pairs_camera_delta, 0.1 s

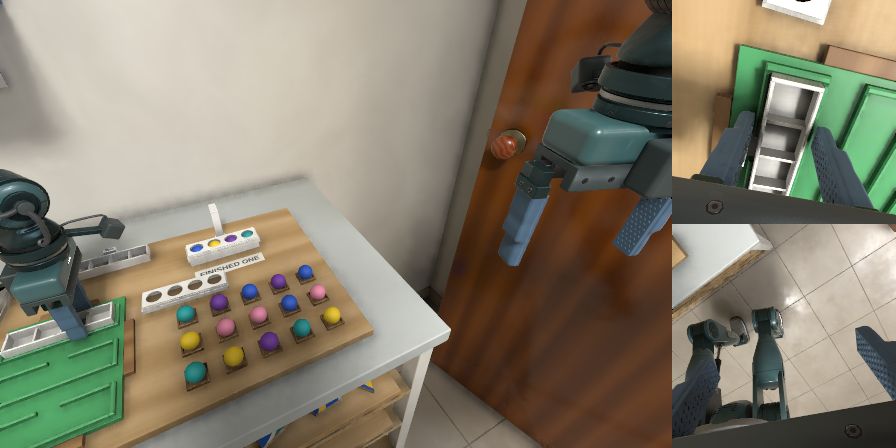R 222 20 303, 0 81 58, 99 -7 10, 110. L -392 143 494, -4 83 56, 45 51 -73, 47. Base. Camera 448, 0 -81 -58

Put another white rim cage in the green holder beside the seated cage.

R: position x=+0 y=+0 z=+0 | L: position x=-1 y=-10 z=-5 rotation rx=+0.0 ry=+0.1 rz=-0.1 grip=+9 | base forward=+0 left=+0 turn_left=+0.0
